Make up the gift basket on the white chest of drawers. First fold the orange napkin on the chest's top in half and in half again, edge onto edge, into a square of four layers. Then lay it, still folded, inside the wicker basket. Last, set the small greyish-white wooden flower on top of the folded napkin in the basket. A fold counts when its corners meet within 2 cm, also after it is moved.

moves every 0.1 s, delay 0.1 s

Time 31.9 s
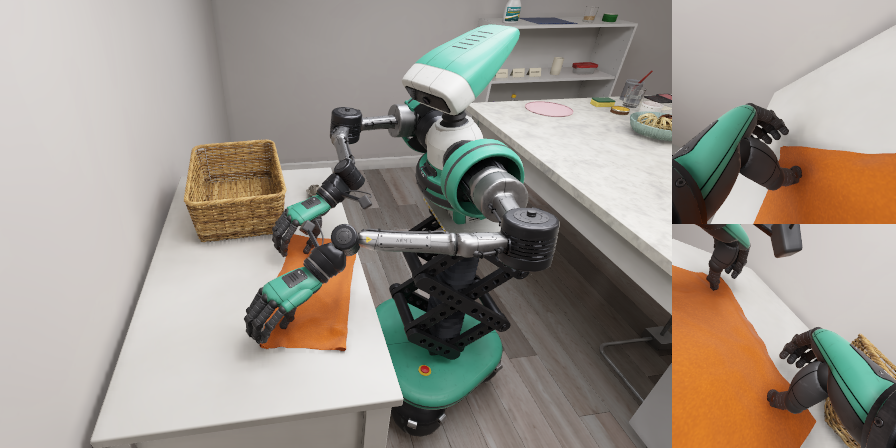C534 R478652446472594480422466448049t515515624i521579626m504579625r487580622l472582609e509614555 L470651387471594481579534551051t516486624i521421625m504420625r487420621l472418609e589609401

R515506510501509500500t499487500 L487504518500512500500t502504500
R516506510500509500500 L486504519500513500500
R517506510500509500500e502496497 L487504521500513500500
R517506510501509500500 L488504523500513501500
R518506509501510500500t500486500 L488504524500513501500t502503501e491497502
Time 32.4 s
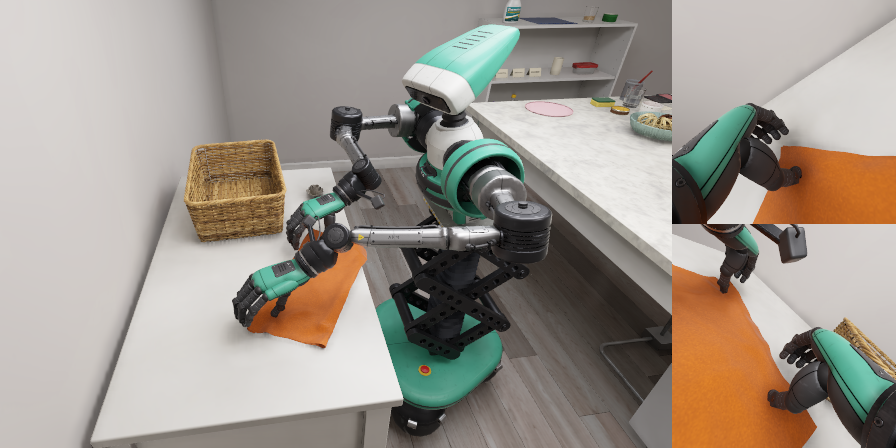C534 R486652452469594485415466461049t515515624i521579626m504579625r487580622l472582609e509613555 L464652397469594488588534533051t516486624i521421625m504420625r487420621l472418609e585605402

R518506508501510500500 L489504523500512500500e491498502
R516506506501509500500t500486499 L490504522500512500500t502503501
R514506505501508501500 L492504521501511500500
R512506503500506501500 L494505518501509500500t502503500
R509504502500504500500 L495503514500507501500
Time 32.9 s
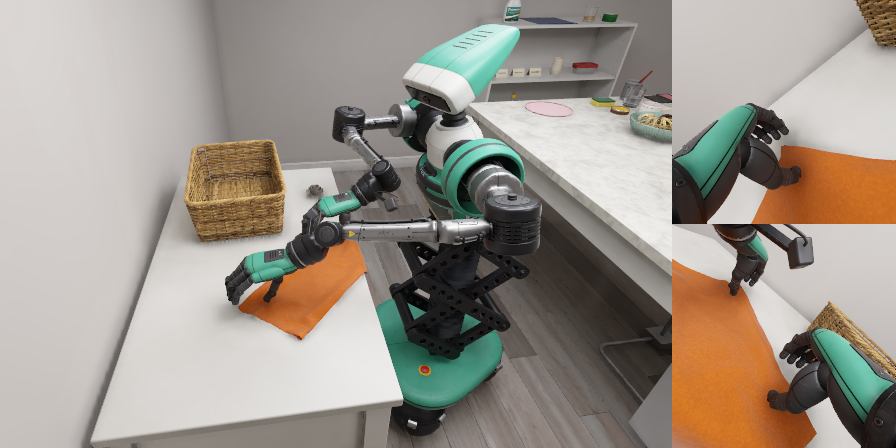C534 R495652456467594491409466476050t515514624i521579626m504579625r487580622l472582609e511612550 L458651410467594495593534512050t515486625i521421625m504420625r487420621l472418609e580602404

R505499501501502500500 L497498508
R502492500501501500500t501488500 L499491503501501500500
R500483500500499500500t501493500 L502481500
R500476500500497500500t500505501 L508475499500499500500t499498500
R498482499500492498500t500511501e497490509 L519482498501496498500t498497500
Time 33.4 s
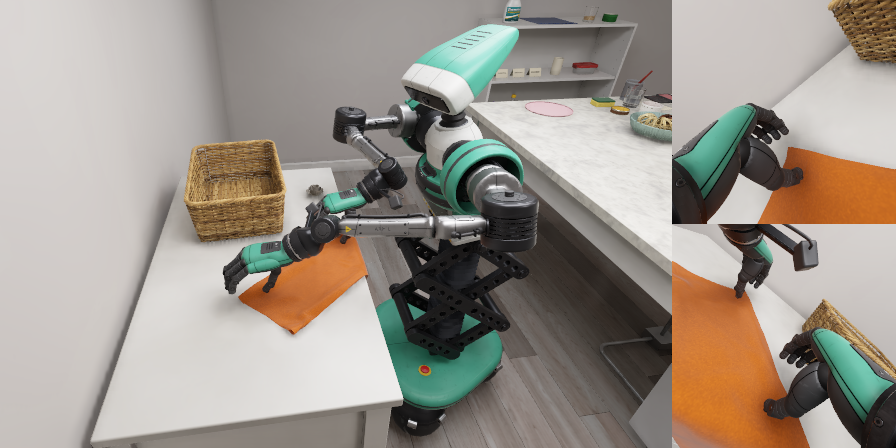C534 R497648457467594492408466479062t515502624i521579626m504579625r487580622l472582609e512611549 L457648413466594498594534507053t517489625i521421625m504420625r487420621l472418609e580601404

R494491496499487495500t500511500e494489517 L528492496502494497500
R491497494499484494500e493491520 L534498495503493496500
R491499494500483494500e493498519 L536500495503492495500
R491500494500482494500e494500516 L537501496503492495500
R490500493500482493500e496496514 L537501498503491495500
